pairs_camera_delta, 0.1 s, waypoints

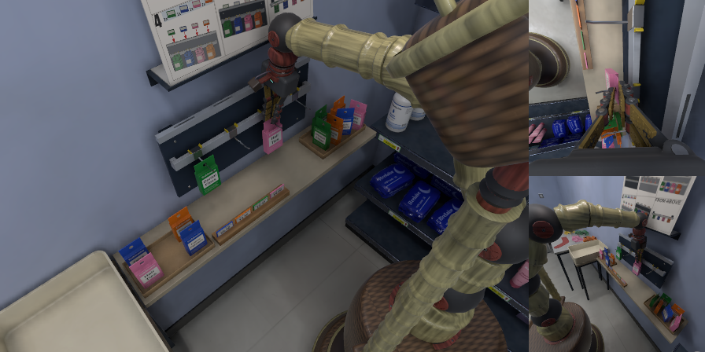R 24 -172 1012, -9 52 85, -65 -68 34, 8. Base. Camera 935, -3 -64 -77

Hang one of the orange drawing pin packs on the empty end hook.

position x=+9 y=-13 z=-16 rotation rx=-0.4 ry=+0.0 rz=+0.0 grip=+7 | base forward=+0 left=+0 turn_left=+0.0
